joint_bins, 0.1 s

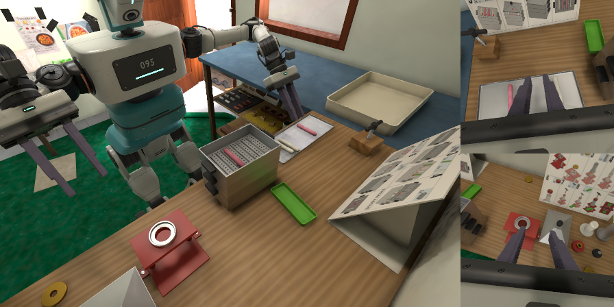R joints 63 72 -22 131 -100 98 42, 449 -316 271, 66 7 -74, 10 -99 0, 52. L joints 81 81 -76 124 -114 64 43, 512 343 130, 64 -5 -77, -8 -100 0, 25. Torso joints 265. Base. Camera 858 -307 600, -54 49 -68, 69 72 -3

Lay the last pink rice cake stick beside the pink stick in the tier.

128 128 128 128 128 128 128 103 122 136 126 120 132 116 116 49 128 128 128 128
